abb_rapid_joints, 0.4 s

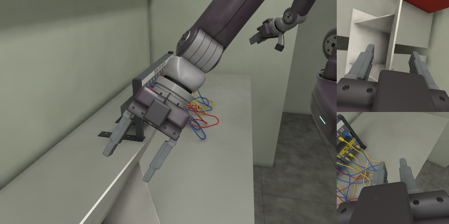R joints 55 -16 44 120 -11 -27 6, 317 -524 354, 55 -65 -52, -76 -65 0, 27. L joints 16 30 2 111 95 -20 -23, 522 400 295, 42 48 -77, 89 -4 46, 69. Torso joints 786. Base. Camera 349 751 563, 26 -87 -41, -96 -28 -1
T_ROB_R: MoveAbsJ [55.2,-15.9,44.1,120.4,-10.6,-27.4,6.4], vmax, fine, tool0;
T_ROB_R: g_MoveTo 26.6;
T_ROB_L: MoveAbsJ [15.9,29.5,2.2,111.5,95.0,-20.2,-22.6], vmax, fine, tool0;
T_ROB_L: g_MoveTo 68.6;
Set_torso [785.5];
Set_base [0.0,0.0,0.0];

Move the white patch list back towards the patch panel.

T_ROB_L: MoveAbsJ [15.9,29.4,2.4,111.6,94.6,-20.2,-22.3], vmax, fine, tool0;
T_ROB_L: g_MoveTo 28.6;
Set_base [0.0,-0.1,0.0];
